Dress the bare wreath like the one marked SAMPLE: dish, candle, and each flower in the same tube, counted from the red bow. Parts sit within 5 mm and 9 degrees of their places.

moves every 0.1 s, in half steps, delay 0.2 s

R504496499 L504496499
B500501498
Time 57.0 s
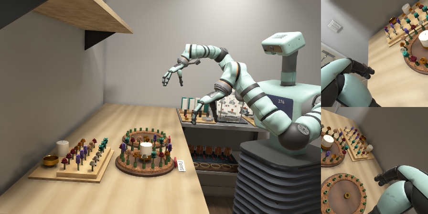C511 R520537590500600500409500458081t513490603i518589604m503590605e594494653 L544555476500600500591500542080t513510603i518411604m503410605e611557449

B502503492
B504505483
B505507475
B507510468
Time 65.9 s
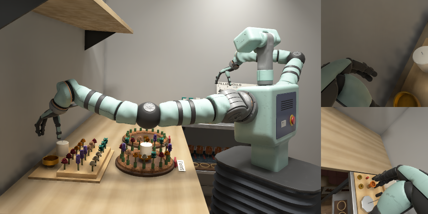C511 R602537656500600500429500570081t513490603i518589604m503590605e687494610 L402581483500600500594500465070t513502605i520420606m505420605e494550461

Le499470494
Le501470496
Le498468500
Le497470503
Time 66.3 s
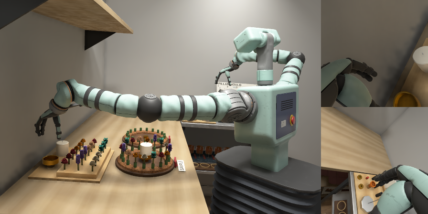C511 R602537656500600500429500570081t513490603i518589604m503590605e687494610 L402581483500600500594500465070t513502605i520420606m505420605e494543457

Le497476505
Le496476507
Le498472510
Le498476510
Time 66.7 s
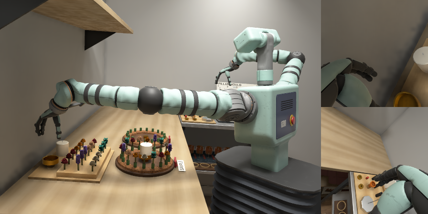C511 R602537656500600500429500570081t513490603i518589604m503590605e687494610 L402581483500600500594500465070t513502605i520420606m505420605e494536457

Le500478510
hold
Le498492508
hold
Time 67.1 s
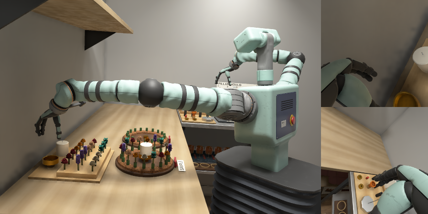C511 R602537656500600500429500570081t513490603i518589604m503590605e687494610 L402581483500600500594500465070t513502605i520420606m505420605e494530458

hold
L505500497
L507510496
L510526492
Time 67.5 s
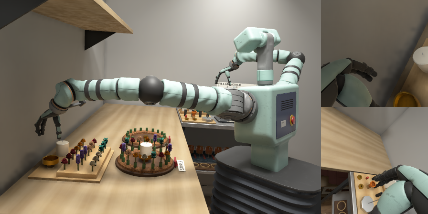C511 R602537656500600500429500570081t513490603i518589604m503590605e687494610 L402581483500600500594500465070t513502605i520420606m505420605e494529459

L510552494
L505572497500498500500
L502576500
L502566500
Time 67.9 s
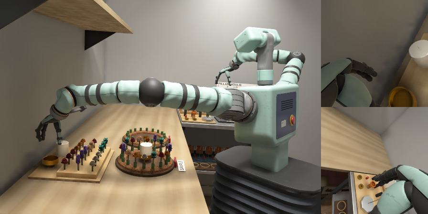C511 R602537656500600500429500570081t513490603i518589604m503590605e687494610 L403588482500600500594500465070t513502605i520420606m505420605e495531457

L504548499
L504528499
L504510499
hold
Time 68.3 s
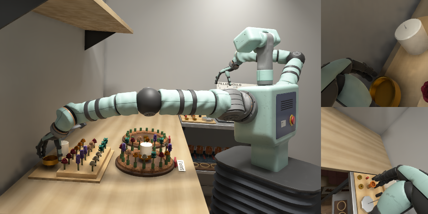C511 R602537656500600500429500570081t513490603i518589604m503590605e687494610 L403603482500600500594500466070t513502605i520420606m505420605e493539459

hold
L502496500
Lt500498500i500501500m500503500
Lt500493500i500507500m500505500
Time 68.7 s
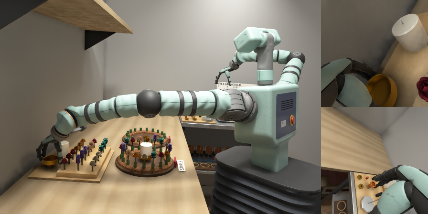C511 R602537656500600500429500570081t513490603i518589604m503590605e687494610 L403605482500600500594500466070t513502605i520420606m505420605e493540459

Lt500490500i500509500m500505500
Lt500497500i500503500m500505500
Lt500497500i500503500m500505500
Lt499500500i500500499m500501500
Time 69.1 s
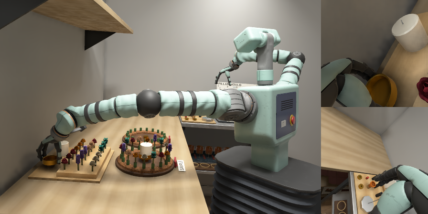C511 R602537656500600500429500570081t513490603i518589604m503590605e687494610 L403605482500600500594500466057t513495605i520427606m505424605e493540459

Lt500495500i500502500m500501500
Lt500491500i500504500m500503500
L502494499t501490499
L502482499t501490499i500506500m500505499
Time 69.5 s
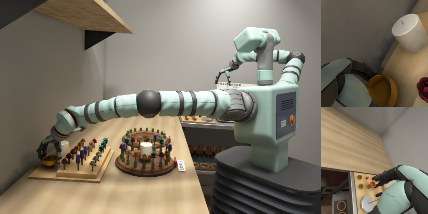C511 R602537656500600500429500570081t513490603i518589604m503590605e687494610 L403605482500600500594500466054t513494605i520427605m505427605e493540459

L504468501t501490499i499507500m500506499
L507446504i499508500m500507499e501464496
L512426509500502500500t500489499
L526418527500504500500m500505499
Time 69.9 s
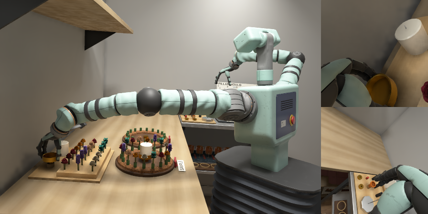C511 R602537656500600500429500570081t513490603i518589604m503590605e687494610 L403601482500600500594500466052t513492605i520428605m505428605e494538459

L541424545500506500500
L553442560500510500500
L565464571500512498500
L570484576500512498500t501490500i500506500m500502500
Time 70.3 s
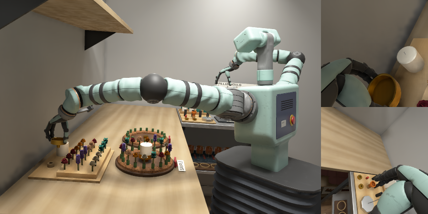C511 R602537656500600500429500570081t513490603i518589604m503590605e687494610 L409585489499600500593500462051t512492604i520428606m505430605e497527454

L570492578500512500500t502491500i500505500
L571496581500512498500t502492500
L572496579500512498500t501491500i499507500
L570496578500512498500t501490499m500503500
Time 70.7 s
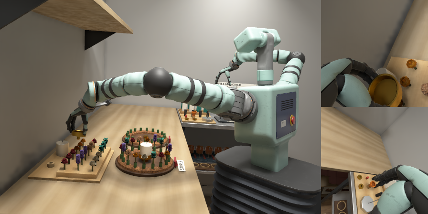C511 R602537656500600500429500570081t513490603i518589604m503590605e687494610 L424582506499600499589500454051t513492605i520427606m505430605e500521449

L570496578500512498500t500489499
L572496579502512500500i499508499e492490523
L572496579502514500500
L570496578500514498500
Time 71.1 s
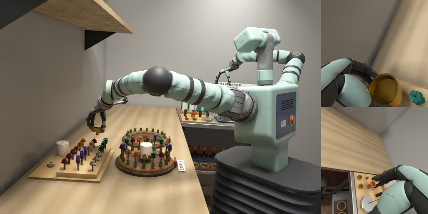C511 R602537656500600500429500570081t513490603i518589604m503590605e687494610 L439582524500600499585500447051t513492605i520427606m505430605e499520451

L568496578500512498500t501491500i499506500
L568496576500512500500t501493500i500505500m500502500
L570496576500512500500t501495500i500504500m500501500
L570496576500512498500t501494500i500505500
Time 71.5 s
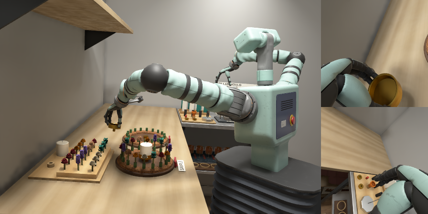C511 R602537656500600500429500570081t513490603i518589604m503590605e687494610 L454582541500600499579500439051t513492605i520428605m505430605e497519458

L568498576500512498500t501492500i499506500m500502500e487494561
L570498578500512500500t501490500i499507500
L568496576502512500500t501489499i499508500m500503499
L568500576502512500500t501489499
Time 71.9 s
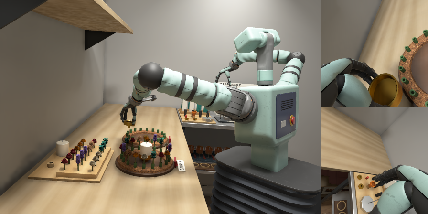C511 R602537656500600500429500570081t513490603i518589604m503590605e687494610 L469583559500600499573499432051t513492605i520428605m505430605e494518469

L567510574500512500500
L557528563500510498500m500503500
L546542550502508499500
L528542527502506500500t500491499i499506500m500502500
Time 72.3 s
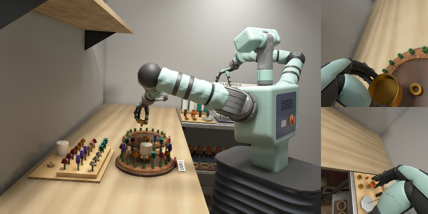C511 R602537656500600500429500570081t513490603i518589604m503590605e687494610 L484585576500600499567499425051t513492605i520428605m505430605e492519485

L512534509t500492500e499516520
L504516499t500493500
L501502496i500506500m500501500
Lt500491500i500507500m500502500
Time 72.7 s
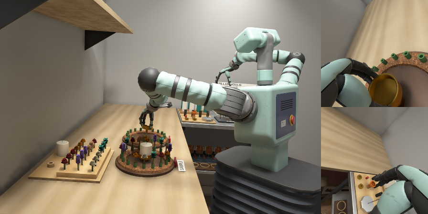C511 R602537656500600500429500570081t513490603i518589604m503590605e687494610 L489594582500600499564500423051t513492605i520427605m505430605e492524494

Lt501489499m500503500
Li499508500
Lt501489499
L499496496
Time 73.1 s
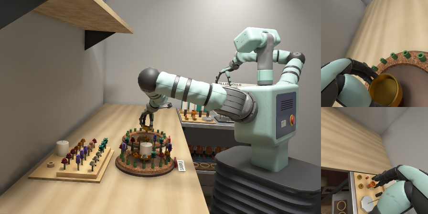C511 R602537656500600500429500570081t513490603i518589604m503590605e687494610 L489594582500600500564500423051t513492605i520428605m505430605e492524494

L499496494t501491500i499506500
hold
Lt501492500i499507500m500502500
Lt501490499m500503499
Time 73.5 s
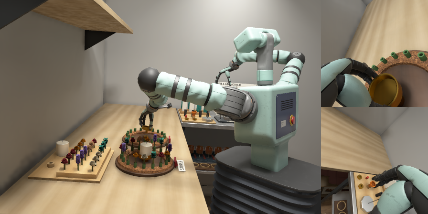C511 R602537656500600500429500570081t513490603i518589604m503590605e687494610 L489594581500600500564500423051t513492605i520428606m505430605e492524494

Lt500489499i499508499
L500498498502500499500
L499500496505500495500
L496502493508500492500t501490499i500506500
L496502493511500488500t501492499i500505500m501501500
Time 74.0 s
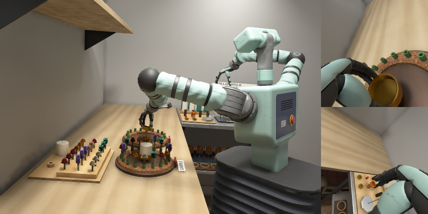C511 R602537656500600500429500570081t513490603i518589604m503590605e687494610 L489594581500600500564500423051t513492605i520428605m505430605e492524493

L496502493512500486500
L495504495509500488500t501494500i499505500
L497502495508500492500t500496500i499504500m500501500
Lt500497500i499503500m500499500
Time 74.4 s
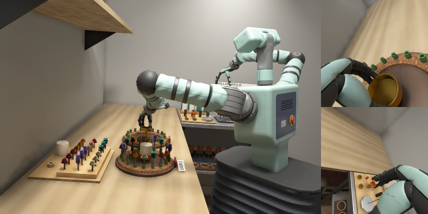C511 R602537656500600500429500570081t513490603i518589604m503590605e687494610 L488596581509599507564500423051t513492604i520428605m506430605e491526489

Li500504500
Lt501493500i500505500m500501500
Lt501490500i500506500m500504500
L500496498t501489500i499507500
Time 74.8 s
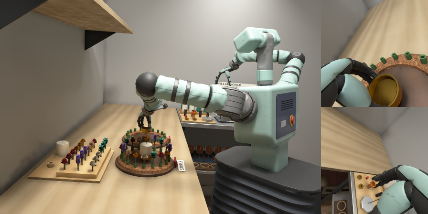C511 R602537656500600500429500570081t513490603i518589604m503590605e687494610 L487596580513599511564500423052t513493604i520428605m506429605e491528487

Lt501491500
L502498499t501492500i499506500
L504502501m500502500
L504504501
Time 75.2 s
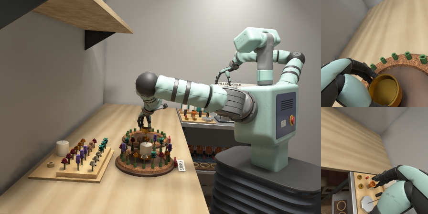C511 R602537656500600500429500570081t513490603i518589604m503590605e687494610 L487596580512599511564500423051t513493605i520428605m506430605e491528487

L502506499t501489499i500507500m500503499
L501508496m500504499
L501510496t501488499i500508500
L499512498t501490500i499507500
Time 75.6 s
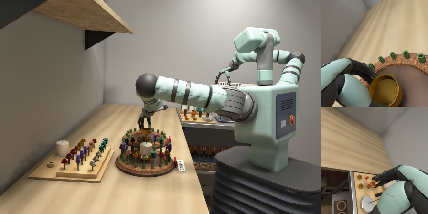C511 R602537656500600500429500570081t513490603i518589604m503590605e687494610 L488598581512599511564500423051t513492605i520428605m506430605e491529488

L499512498t501491500i499506500m500503500
L501508496t501492500m500502500
L500506498t501490499i499507500m500503500
Lt501488499
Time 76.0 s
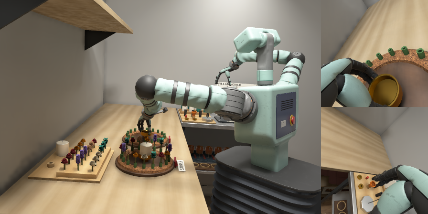C511 R602537656500600500429500570081t513490603i518589604m503590605e687494610 L488602580513599511564500423051t513493605i520428605m506430605e490531488

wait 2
Lt501492500i500505500
L500496498t500497500i500502500m500501500
L500494498t500501500i500499500m500499500
Lt500501500m500498500
L502494499t500502500i500498500m500498500
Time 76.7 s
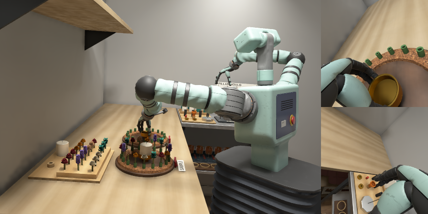C511 R602537656500600500429500570081t513490603i518589604m503590605e687494610 L487602580513599511564500423052t513493605i520427605m506430605e490531488

L501490496t500502500i500497500m500497500
L499478496t500506500i500494500m500493500
L497464495t500505500i500496500
L485448484498496500500
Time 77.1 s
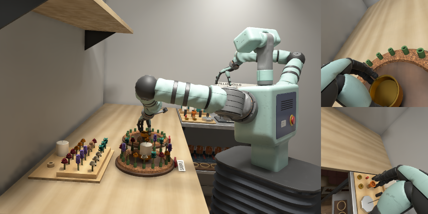C511 R602537656500600500429500570081t513490603i518589604m503590605e687494610 L487601580512599511564500423057t513496605i520424606m506427605e490531488

L470436472498492500500
L449446455498490501500
L434462443495486503500e505474460
L425478437495484503500
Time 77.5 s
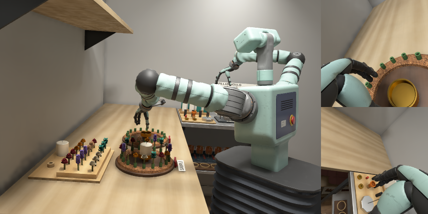C511 R602537656500600500429500570081t513490603i518589604m503590605e687494610 L482590576512599511567500426066t513500605i520421606m506422605e491525484

L421492434495484503500
L423498434495484503500
L423498434495482503500
L423496434497482503500
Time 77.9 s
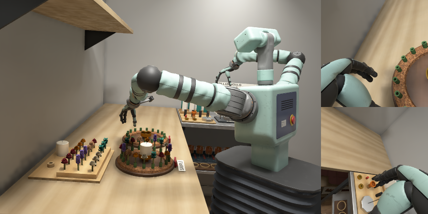C511 R602537656500600500429500570081t513490603i518589604m503590605e687494610 L465586562509599508576499434066t513500605i520421606m506421605e492522474

L423496434497484503500
L421498434495484503500
L423498434495484503500
L423498434495482503500e500502498
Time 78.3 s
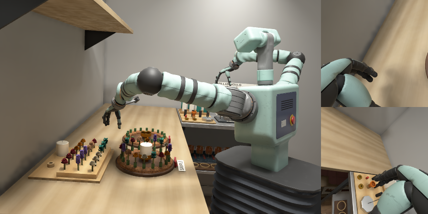C511 R602537656500600500429500570081t513490603i518589604m503590605e687494610 L447586548506600507583498445066t513500605i520421606m506421605e493522466

L423496436495482503500e500502502
L423494436497484505500e497508503
L423496434497484505500
L423498434495484503500
